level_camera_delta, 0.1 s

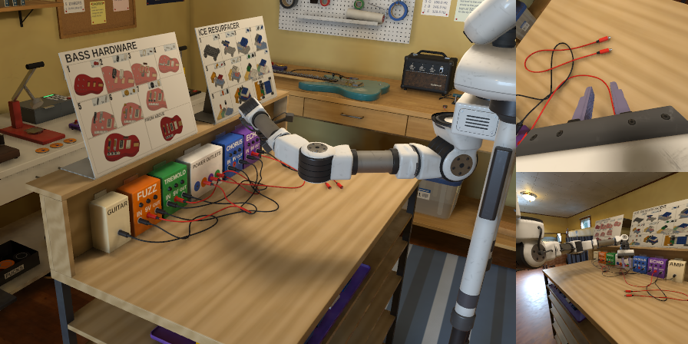R 128 646 1624, 60 79 15, 23 1 -97, 31. Base. Camera 1600, 1 39 92, 100 -3 0

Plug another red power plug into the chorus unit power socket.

R528501510499535501500
